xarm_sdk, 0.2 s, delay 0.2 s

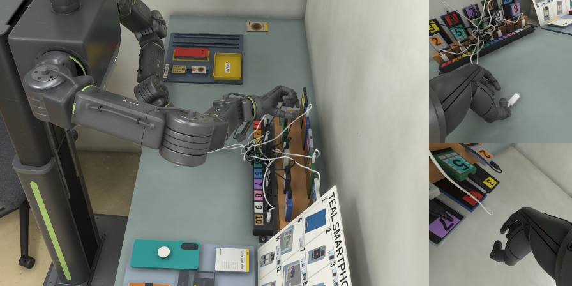R 611 20 234, 98 -12 -14, 12 99 0, 9, tips 14 24 90, 15 55 91, 5 36 63, -8 34 56, -18 33 50. L 285 33 23, -2 -41 -91, -100 4 0, 10, tips 14 -23 90, 15 -56 91, 5 -37 62, -8 -33 55, -18 -32 50. Base. Camera 492 -991 1109, -7 70 -71, 99 11 0
right.set_servo_cartesian([611.2, 20.2, 234.3, -178.5, 81.8, 174.4])
right.set_gripper_position(91)
right.move_thumb(14.2, 24.4, 90.2)
right.move_index(14.5, 54.8, 91.3)
right.move_middle(5.2, 36.4, 62.7)
right.move_ring(-8.3, 34.1, 55.6)
right.move_little(-18.3, 32.8, 50.1)
left.set_servo_cartesian([284.8, 33.2, 23.2, 179.7, -24.3, -91.9])
left.set_gripper_position(108)
left.move_thumb(14.1, -23.2, 90.4)
left.move_index(14.5, -55.5, 91.5)
left.move_middle(5.1, -36.8, 62.2)
left.move_ring(-8.1, -33.2, 55.4)
left.move_little(-18.1, -32.5, 49.5)
base.move(0.0, 0.0, 0.0)

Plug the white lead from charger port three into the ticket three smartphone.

right.set_servo_cartesian([611.1, 20.1, 234.2, -178.4, 81.8, 174.5])
right.set_gripper_position(89)
right.move_thumb(14.4, 23.9, 90.7)
right.move_index(14.3, 54.5, 91.1)
right.move_middle(5.2, 36.8, 62.5)
right.move_ring(-8.4, 34.2, 55.0)
right.move_little(-17.6, 32.8, 49.4)
left.set_servo_cartesian([278.1, 20.8, 16.1, 179.9, -23.9, -73.6])
left.set_gripper_position(110)
left.move_thumb(15.1, -23.1, 90.6)
left.move_index(14.5, -55.2, 91.6)
left.move_middle(4.6, -36.9, 62.2)
left.move_ring(-8.2, -34.2, 55.4)
left.move_little(-17.7, -32.7, 50.3)
base.move(-0.1, -0.2, 0.0)
